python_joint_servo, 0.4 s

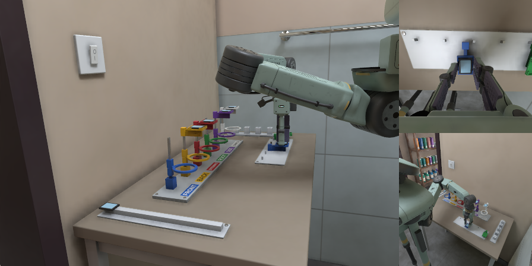R joints -32 109 78 132 68 86 -106, 493 -209 54, 0 0 -100, 8 -100 0, 34. Torso joints 610. Base. Camera 313 834 324, 42 -88 -22, -90 -42 -5
arm.servo_j([-0.559, 1.895, 1.360, 2.306, 1.192, 1.503, -1.846])
arm.gripper.move(0.034)
torso.move(0.610)
base.move(0.000, 0.000, 0.000)

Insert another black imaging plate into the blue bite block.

arm.servo_j([-0.560, 1.900, 1.348, 2.301, 1.180, 1.510, -1.843])
